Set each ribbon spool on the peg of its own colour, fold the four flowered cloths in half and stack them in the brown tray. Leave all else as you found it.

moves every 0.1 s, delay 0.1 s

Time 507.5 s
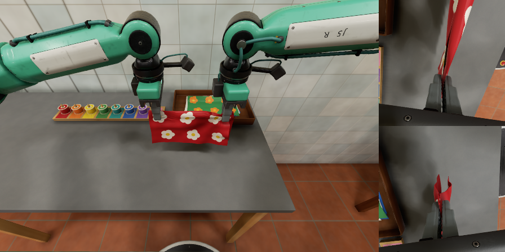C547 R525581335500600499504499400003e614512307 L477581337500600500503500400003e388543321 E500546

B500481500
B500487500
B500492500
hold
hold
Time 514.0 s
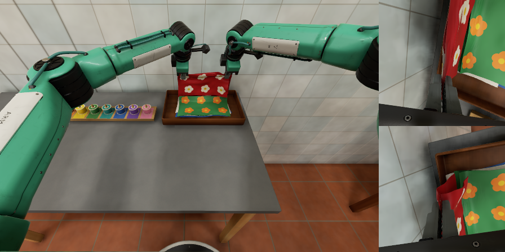C547 R542594419500591541499541409003e600532323 L494594419500591542500542409003e424551334 E500546

R501509479501500499500 L497508479
R500510478502500499500 L497511478501499500500
R500513478 L498512479501499500500
R501512480501501500500 L498512480502500500500
R501507487 L498508487
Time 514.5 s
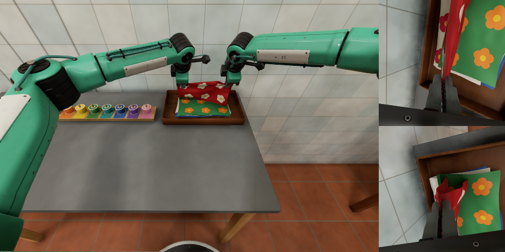C547 R541601409500590543499543410003e606530320 L494600409500590544500544410003e416553333 E500546

R501502493
R501499497500500500500
hold
hold
hold
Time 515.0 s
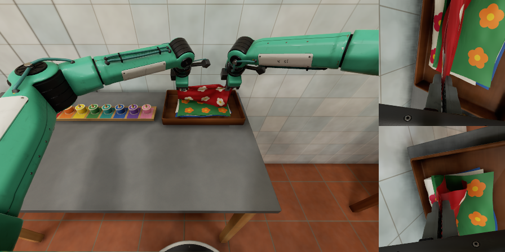C547 R542601407500590543499543410003e607530319 L494601408500590544500544410003e415553333 E500546

R500494501 L498495500499499500500
R501489503499500500500 L498489502498499500500
R501483504 L498483503497500501500
R501480504498500499500 L497480505497500501500
R501477504497500499500 L497478504497500500500
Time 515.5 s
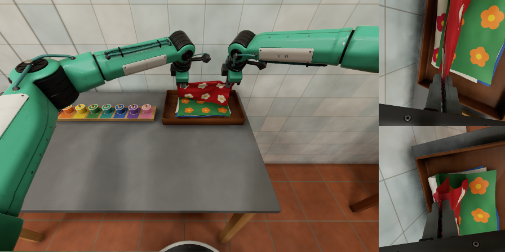C547 R542596409500591541500541409003e605529320 L494595410500591541499541409003e418550333 E500546

R500477501496500500500 L497478502496499500500
R500479496495501500500 L498479497495499500500
R501480491494501499500 L498480491494499501500e506489499
R501484484493500499500 L497484485493500501500e502489498
R500487479492500500500 L497488480492500500500
